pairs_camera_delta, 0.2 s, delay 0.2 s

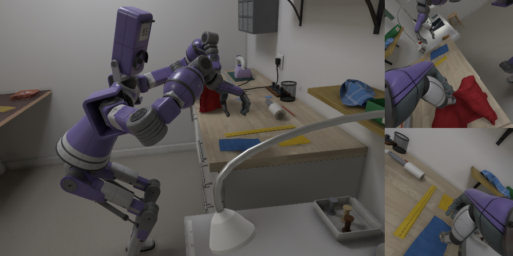R 163 -60 1009, 19 89 41, 98 -20 0, 40, tips 15 19 124, 21 74 126, 4 74 125, -12 75 122. L 100 -230 1350, 6 86 50, -14 -49 86, 0, tips 16 -35 125, 22 -49 125, 7 -49 126, -12 -47 122. Base. Camera 1368, -8 -91 -40

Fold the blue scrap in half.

R: position x=+0 y=+0 z=+0 grip=+1 thumb thumb_x=+0 thumb_y=+0 thumb_z=+0 index index_x=-1 index_y=+0 index_z=+0 middle middle_x=+0 middle_y=+0 middle_z=+0 ring ring_x=+0 ring_y=+0 ring_z=+0 | L: position x=+12 y=+51 z=-49 rotation rx=+7.1 ry=-0.8 rz=+0.4 thumb thumb_x=+4 thumb_y=-38 thumb_z=-19 index index_x=-3 index_y=+21 index_z=-11 middle middle_x=-3 middle_y=+12 middle_z=-6 ring ring_x=+0 ring_y=+0 ring_z=+0 | base forward=+0 left=+0 turn_left=+0.0
